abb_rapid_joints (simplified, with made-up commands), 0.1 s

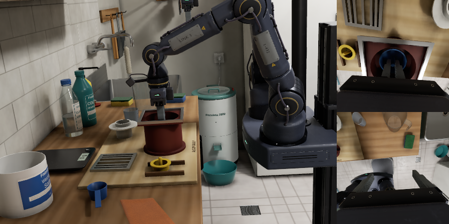R joints -84 14 -86 69 -6 109 -4, 366 -254 363, 0 0 -100, 0 -100 0, 110. L joints -10 22 -10 94 -18 66 8, 467 248 100, -1 0 -100, 0 -100 0, 11. Torso joints 498. Base. Camera 339 1461 491, 8 -96 -28, -99 -6 -8
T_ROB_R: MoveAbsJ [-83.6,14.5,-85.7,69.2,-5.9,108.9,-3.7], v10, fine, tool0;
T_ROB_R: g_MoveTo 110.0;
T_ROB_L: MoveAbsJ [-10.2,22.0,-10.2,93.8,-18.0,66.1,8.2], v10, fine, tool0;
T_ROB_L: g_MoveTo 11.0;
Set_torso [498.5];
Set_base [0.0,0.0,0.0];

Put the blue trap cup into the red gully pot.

T_ROB_L: MoveAbsJ [-9.5,23.0,-10.5,96.2,-18.2,61.9,8.5], v150, fine, tool0;
T_ROB_L: g_MoveTo 7.9;
Set_base [0.0,-0.1,0.0];
